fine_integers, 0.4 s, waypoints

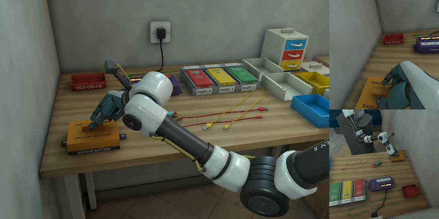R 650 -352 65, 64 32 -70, 42 -91 -3, 14, tips 15 26 124, 15 67 125, 6 44 74, -10 40 66, -22 39 59. Base. Camera 295 198 467, 24 -83 -50, -96 -29 2
65047,-35160,6507,-26695,-5648,-11191,1406,1474,2611,12440,1525,6666,12498,615,4368,7445,-988,4031,6643,-2173,3912,5930,0,0,0

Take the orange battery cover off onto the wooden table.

64996,-35090,4775,-26693,-5636,-11207,1441,1473,2578,12449,1504,6713,12503,582,4371,7357,-992,4060,6612,-2156,3912,5915,-2,4,1
